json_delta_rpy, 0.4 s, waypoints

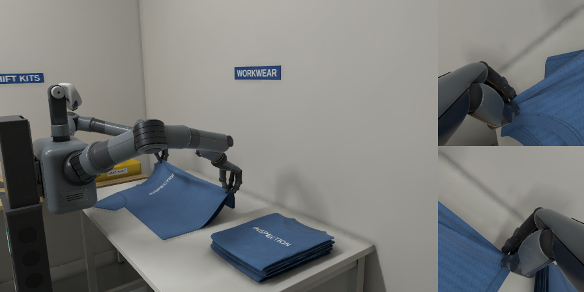R 616 -300 928, 0 -1 -100, 100 0 0, 4, tips 16 31 124, 24 50 125, 6 52 126, -13 48 121. L 611 327 927, -1 -1 -100, -100 0 1, 1, tips 19 -41 122, 25 -59 125, 6 -57 125, -13 -51 121. Base. Camera -221 -1450 1405, 55 81 -20, 82 -57 -3

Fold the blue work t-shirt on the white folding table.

{"right": {"position": {"x": 0.2, "y": 0.1, "z": 45.3}, "grip": 0.00, "thumb": {"thumb_x": 5.3, "thumb_y": 33.9, "thumb_z": -14.0}, "index": {"index_x": -1.9, "index_y": -19.1, "index_z": -8.9}, "middle": {"middle_x": 0.0, "middle_y": -12.1, "middle_z": -6.2}, "ring": {"ring_x": 0.5, "ring_y": -0.1, "ring_z": 0.0}}, "left": {"position": {"x": -0.2, "y": 0.4, "z": 46.1}, "rotation": {"roll": 0.0, "pitch": -0.1, "yaw": 0.0}, "grip": 0.00, "thumb": {"thumb_x": 2.0, "thumb_y": -22.5, "thumb_z": -10.3}, "index": {"index_x": -1.9, "index_y": 18.5, "index_z": -7.5}, "middle": {"middle_x": 0.0, "middle_y": 9.9, "middle_z": -4.9}, "ring": {"ring_x": -0.1, "ring_y": 0.1, "ring_z": 0.0}}}
